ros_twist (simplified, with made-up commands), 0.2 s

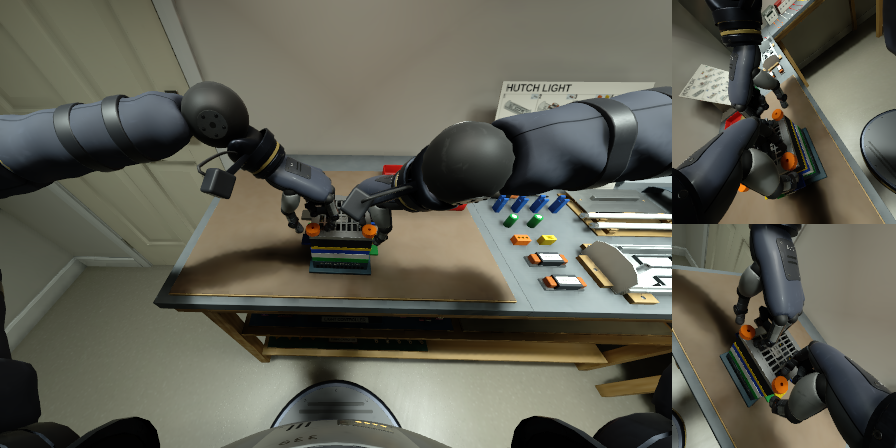R 397 -62 154, 1 -1 -100, 91 42 0, 21, tips 15 21 124, 15 72 125, 6 43 74, -10 40 66, -21 39 59. L 404 41 154, 0 1 -100, -7 100 1, 22, tips 16 -21 124, 15 -73 125, 6 -44 74, -10 -40 66, -22 -39 60. Base. Head 0 48. Camera 129 0 465, 67 0 -74, 0 -100 0

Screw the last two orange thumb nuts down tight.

right_twist: {linear: {x: 0.001, y: 0.002, z: -0.001}, angular: {x: -0.01, y: -0.01, z: 1.58}}
right_gripper: {position: 0.021}
right_thumb: {thumb_x: 0.000, thumb_y: 0.000, thumb_z: 0.000}
right_index: {index_x: 0.000, index_y: 0.000, index_z: 0.000}
right_middle: {middle_x: 0.000, middle_y: 0.000, middle_z: 0.000}
right_ring: {ring_x: 0.000, ring_y: 0.000, ring_z: 0.000}
right_little: {little_x: 0.000, little_y: 0.000, little_z: 0.000}
left_twist: {linear: {x: 0.000, y: 0.000, z: 0.000}, angular: {x: 0.02, y: 0.00, z: 1.62}}
left_gripper: {position: 0.022}
left_thumb: {thumb_x: 0.000, thumb_y: 0.000, thumb_z: 0.000}
left_index: {index_x: 0.000, index_y: 0.000, index_z: 0.000}
left_middle: {middle_x: 0.000, middle_y: 0.000, middle_z: 0.000}
left_ring: {ring_x: 0.000, ring_y: 0.000, ring_z: 0.000}
left_little: {little_x: 0.000, little_y: 0.000, little_z: 0.000}
cmd_vel: {linear: {x: 0.000, y: 0.000}, angular: {z: 0.00}}
head: {pan: 0.00, tilt: 0.00}
